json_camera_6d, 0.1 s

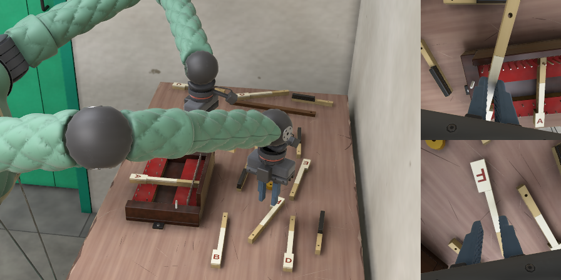R 147 147 1568, -1 85 53, 85 28 -44, 24. L -25 -11 1711, -1 84 54, -48 46 -74, 11. Base. Camera 1024, 1 -85 -53
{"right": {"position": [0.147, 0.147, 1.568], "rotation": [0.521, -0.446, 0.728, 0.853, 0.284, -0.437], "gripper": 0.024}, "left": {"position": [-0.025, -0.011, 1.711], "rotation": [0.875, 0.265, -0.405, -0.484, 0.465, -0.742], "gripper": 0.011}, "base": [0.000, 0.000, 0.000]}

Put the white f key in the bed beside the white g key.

{"right": {"position": [0.151, 0.154, 1.571], "rotation": [0.509, -0.452, 0.733, 0.861, 0.272, -0.430], "gripper": 0.024}, "left": {"position": [-0.065, 0.000, 1.691], "rotation": [0.932, 0.203, -0.299, -0.361, 0.489, -0.794], "gripper": 0.006}, "base": [0.000, 0.000, 0.000]}
